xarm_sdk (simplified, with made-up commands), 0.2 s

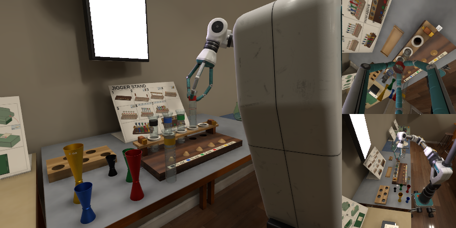R 484 -293 212, 18 35 -92, -98 3 -18, 28, tips 0 -19 199, 18 11 199, -18 10 199. Base. Camera -12 303 308, 71 -67 -21, -69 -72 -3
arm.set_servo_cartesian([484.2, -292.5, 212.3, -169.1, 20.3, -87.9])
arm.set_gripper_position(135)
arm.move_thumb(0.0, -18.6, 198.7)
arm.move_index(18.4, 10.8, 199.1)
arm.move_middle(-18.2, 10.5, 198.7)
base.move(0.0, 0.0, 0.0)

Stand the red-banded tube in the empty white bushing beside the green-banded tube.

arm.set_servo_cartesian([483.7, -292.2, 205.9, -169.1, 20.3, -87.9])
arm.set_gripper_position(61)
arm.move_thumb(0.0, -7.7, 195.6)
arm.move_index(3.1, 1.2, 193.1)
arm.move_middle(-3.3, 0.4, 192.8)
